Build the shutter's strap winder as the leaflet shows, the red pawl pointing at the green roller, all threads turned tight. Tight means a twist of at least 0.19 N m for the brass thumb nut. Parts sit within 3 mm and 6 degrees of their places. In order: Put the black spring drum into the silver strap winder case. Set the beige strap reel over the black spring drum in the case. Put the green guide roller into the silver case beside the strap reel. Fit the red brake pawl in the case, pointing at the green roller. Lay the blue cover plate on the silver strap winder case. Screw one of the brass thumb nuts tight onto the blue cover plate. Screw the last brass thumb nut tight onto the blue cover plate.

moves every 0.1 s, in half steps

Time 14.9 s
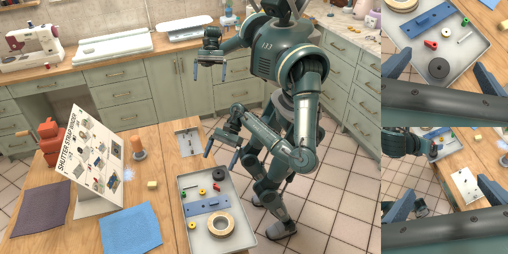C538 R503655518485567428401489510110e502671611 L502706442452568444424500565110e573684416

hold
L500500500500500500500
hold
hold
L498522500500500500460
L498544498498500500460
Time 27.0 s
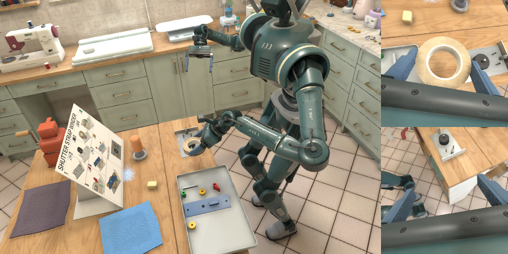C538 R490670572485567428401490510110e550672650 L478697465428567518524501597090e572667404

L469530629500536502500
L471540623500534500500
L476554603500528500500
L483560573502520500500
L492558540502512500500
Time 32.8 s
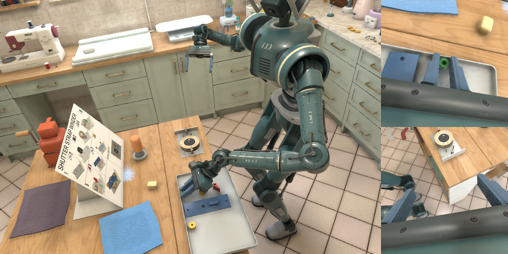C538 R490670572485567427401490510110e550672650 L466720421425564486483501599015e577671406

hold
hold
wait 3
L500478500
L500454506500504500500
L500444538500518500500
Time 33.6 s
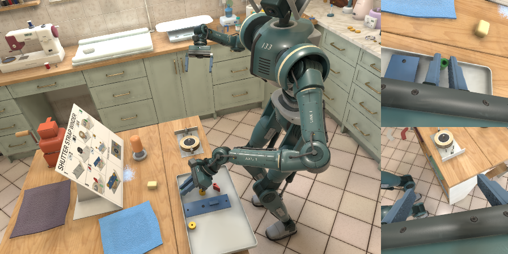C538 R490670572485567428401490510110e550672650 L466715422424564487484501599015e577669404

L501446576500536500500
L502458606500550500500
L503470624502558500500
L503480630502562500500
L505486628500562500500e464500507
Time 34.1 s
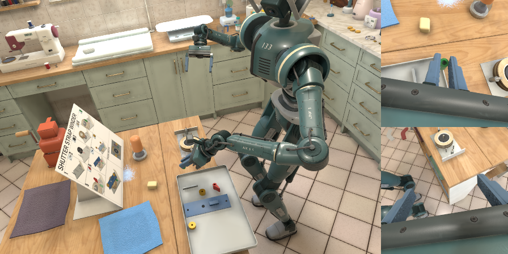C538 R490670572485567428401490510110e550672650 L467706450427564522529501596015e573663402

L506494596500546500500
L503498562502530500500e472490501
L502500546502524500500e468466493
L502498544500522500500e458440490
L504498542500520500500e452422490
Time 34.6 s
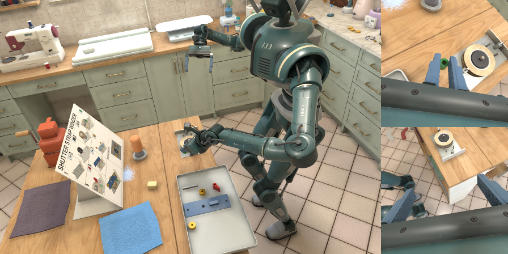C538 R490670572485567428401490510110e550672650 L468705469437564544557500582015e563657402

L504500540500520500500e446416496
L506502542498520500500e440414506
L506502544498522500500e435408517
Re500498500 L506502544500522498500e425396533
L504504538500520498500e418384553
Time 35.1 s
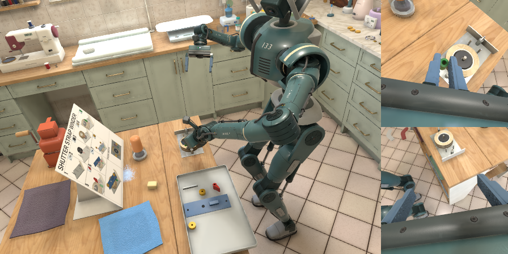C538 R490670572485567428401490510110e550672650 L470705481446563556572499570015e546632406

L501502532498518500500e417390569
L503502532496518500500e437420565
L508506548498526500500e450462554
L509508572500536500500e448486556
L512514586500544498500e443496564
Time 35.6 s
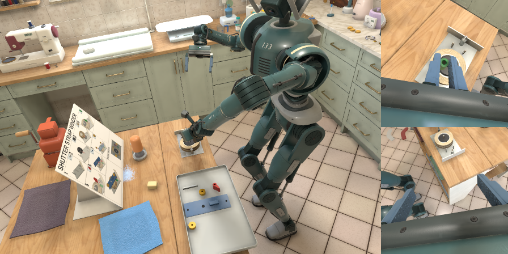C538 R490670572485567428401490510110e550672650 L471705493460564566586501551015e529615422

L512520592500544498500e443504570
L512524588500544500500e445514574
L511528570500536500500e458524558
L506532542500520500500e475538529
L503524518502508500500
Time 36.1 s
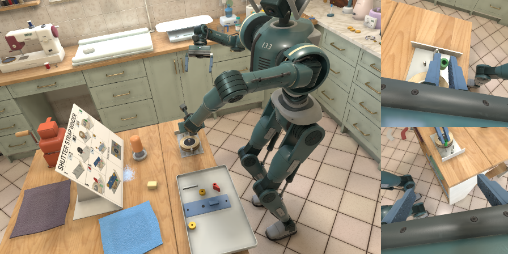C538 R490670572485567428401490510110e550672650 L474712513485564575598500520015e517620438

hold
hold
L500502500
L500506500498500500500e500506498
L500510500e500514496
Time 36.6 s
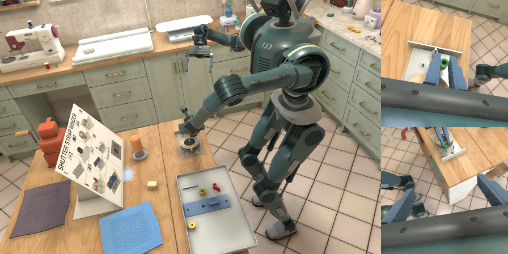C538 R490670572485567427401490510110e550672650 L474714513486564576598500518015e517622438

L500514500e502520492
L500518500
L500518500
L500518498
L500516498
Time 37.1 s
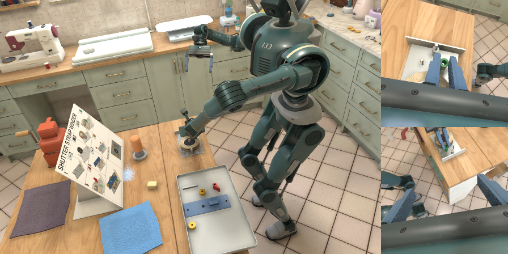C538 R490670572485567427401490510110e550672650 L474719513486564575598500518015e517627437

L500514500e504518492
L500510500e502520494
hold
L500502500
hold
hold
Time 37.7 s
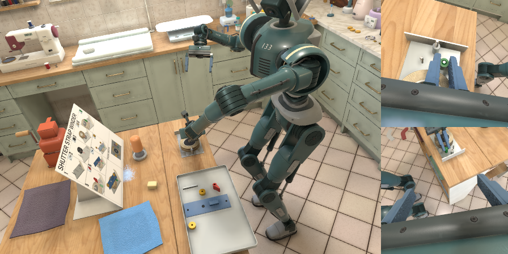C538 R490670572485567428401490510110e549672650 L474721513486564575598500518015e517630436

L500500500500500500510
L500500500500500500505
hold
hold
L500488500
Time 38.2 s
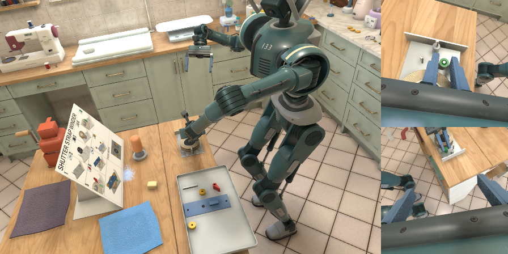C538 R490670572485567428401490510110e550672650 L474721513486564575598500518020e517630436

L500466500e506478492
L505452482500496500500e519464473
L514450447496488500500
L523460417494480498507
L528472399494474496500
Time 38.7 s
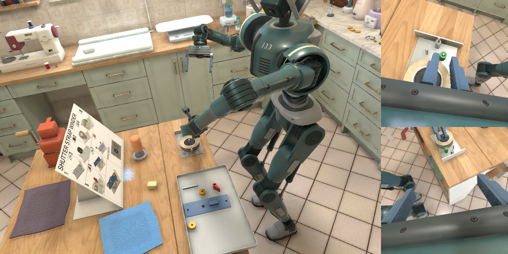C538 R490670572485567427401490510110e550672650 L477710503480566572596500527022e524620427

L530484393494472496500
L528490399494474496500e577486431
L526494405494476496500e581504433
L526498405494476496500e585516436
L528500407494476496500e588520444
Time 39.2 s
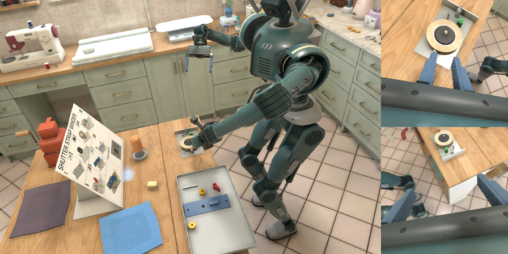C538 R490670572485567427401490510110e550672650 L484707476465571562587500549027e546617408

L528502399492474494500e598522448
L532504391492472494500e604524456
L533508385494472494500e609532464
L533512385494472492500e605544474
L532518393494472492500e597546482
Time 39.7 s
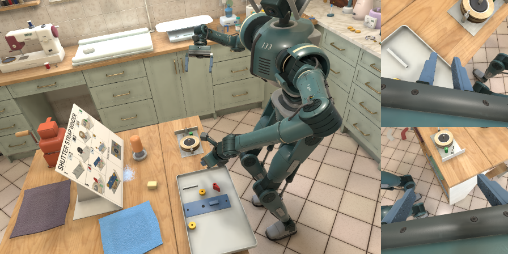C538 R490670572485567427401490510110e550672650 L492709447455576547572499570027e574626396

L528522407494476494500e576542491
L521524429496482496500e548526496
L512528453498488498500e522518499
Re498502498 L505522478e506510500
hold
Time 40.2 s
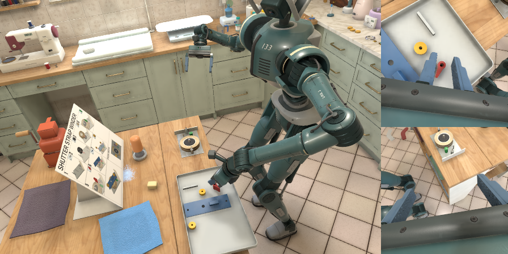C538 R490670572486567428401490510110e549673650 L496715430451579538561499579027e586633395

hold
L500500502
hold
hold
L498508500
L498518502500498498500
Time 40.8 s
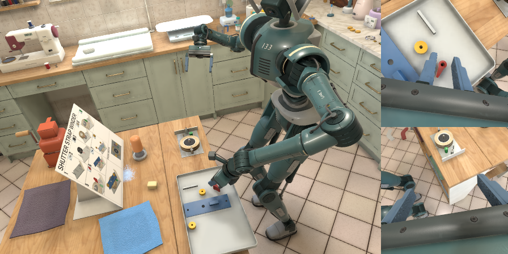C538 R490670572485567428401490510110e549673650 L496716430451579538561499580027e585633395

L500524502
Re500500498 L500522500e492508500
L500516500e496510502
L500508500e500504500
Le500506502
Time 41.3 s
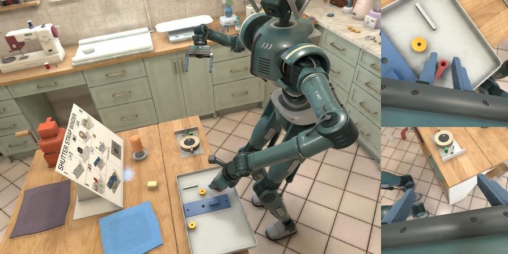C538 R490670572485567428401490510110e550673650 L496720431451579537560499580027e583634395

hold
hold
L500500500500500500481
hold
hold
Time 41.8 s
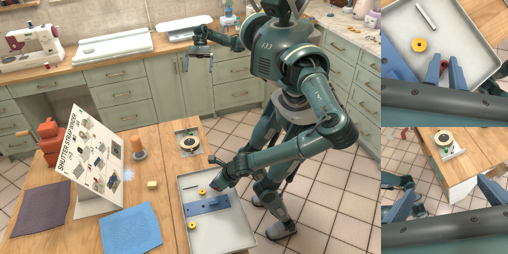C538 R490670572485567427401490510110e550673650 L496720430452579537560499580015e583635395

hold
hold
hold
L500478502
L496458508500498500500
L485456531500488500500
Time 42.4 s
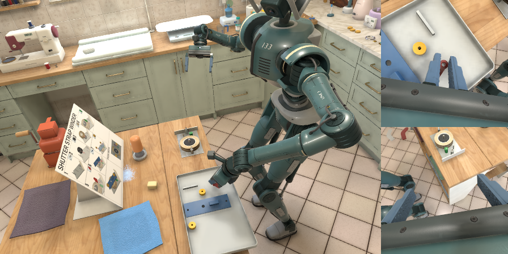C538 R490670572485567427401490510110e550673650 L496715432451579536559499581014e585634395

L474466555500478500500
Re500500500 L467472567500474500500e464500501
L467480567500472500500
L469488567500472500500
L465490575500470500500
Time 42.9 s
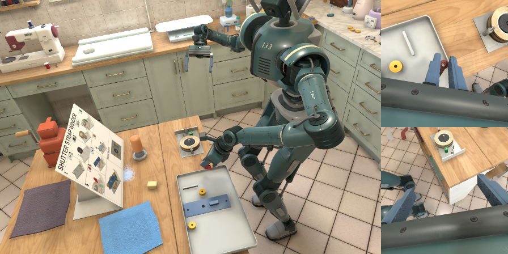C538 R490670572485567428401490510110e550673650 L488709450444580523538500593014e575634396

L459490586500464500500
L454490598502458502500e379526537
L452494604502456502500e364526556
L450498608502456502500
L452500604500456500500
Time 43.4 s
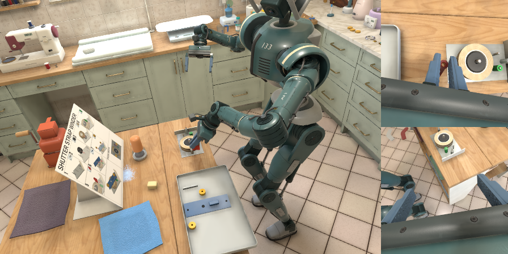C538 R490670572485567428401490510110e550673650 L476708477439579501501499600014e542641409

L456504604500456500500e378534611
L456506606500458500500e391532629
L458510602500460500500e413532630
L464516594500464500500e435532625
L473518575500472502500
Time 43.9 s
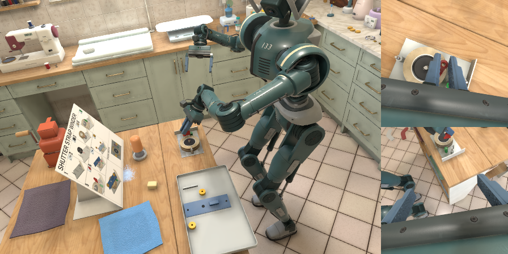C538 R490670572485567428401490510110e550673650 L465711503443580478464500593014e517651442

L482520551500480502500
L489520530502488500500
hold
L498502504
hold
hold
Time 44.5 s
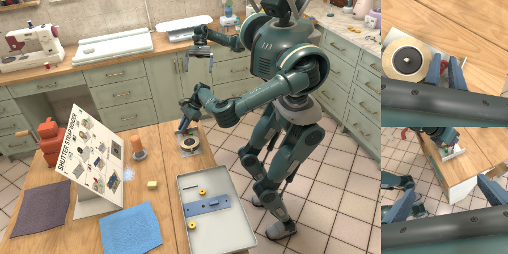C538 R490670572485567428401490510110e550673650 L463714509445580474457499590014e514654453

L500502500
L500506500498502500500
L500512498
L500514500
L500516500
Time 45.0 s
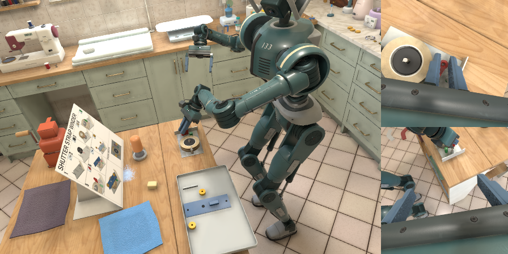C538 R490670572485567428401490510110e550673650 L463716509445579474458500591014e514655453

L500518500
L500518500
L500516500
L500514500
L500510500
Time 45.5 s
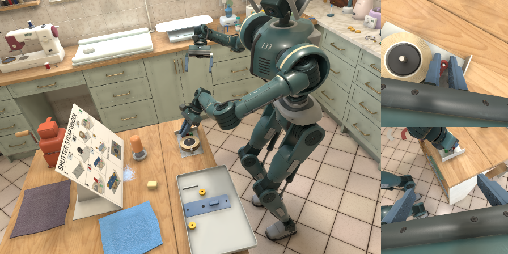C538 R490670572485567427401490510110e550673650 L463721509445579474458500591014e515657454

L500506500
hold
hold
L500502500500500500510
L500502500500500500503
L500490500
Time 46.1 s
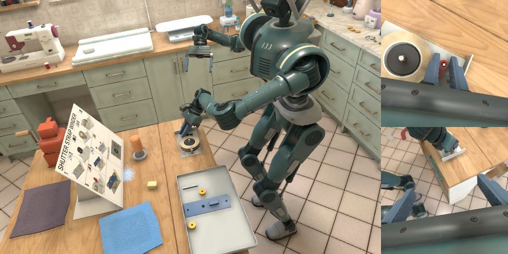C538 R490670572485567428401490510110e550673650 L463721509445579474458500591017e515658454

L502464498
L507450476502502500500
L518454439504504500500
L528464407504506500510
L533476389506508500500e555468382
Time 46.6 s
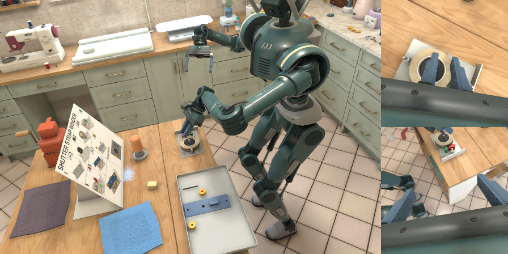C538 R490670572485567427401490510110e550673650 L467710494444580479461497592027e518652439

L535484384506508500500e571468381
L537488382506508500500e587472386
L537492382506508500500e602476394
L537496378506508500500e614470401
L537498378506508500500
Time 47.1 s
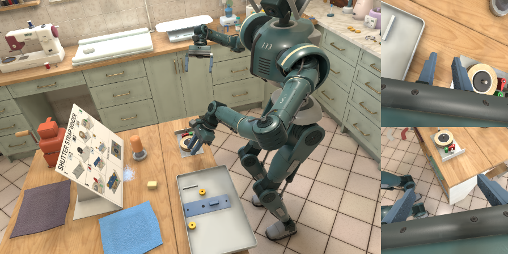C538 R490670572485567427401490510110e550673650 L477707462442581488469491595027e542644409

L537498378506508500500
L539502378506510500500
L539504380506510500500
L539508378506508498500
L539510380506508498500
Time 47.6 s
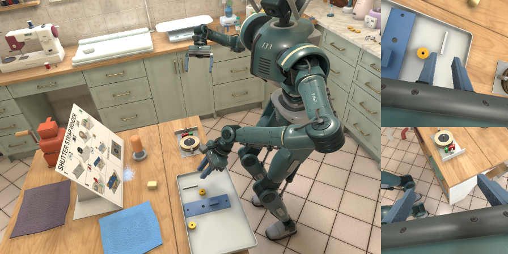C538 R490670572485567427401490510110e550673650 L487708430442582498477486596027e576638396

L535514388504508500500
L532518401504508500500
L525522421504506500500
L516524449
L509520474500502500500
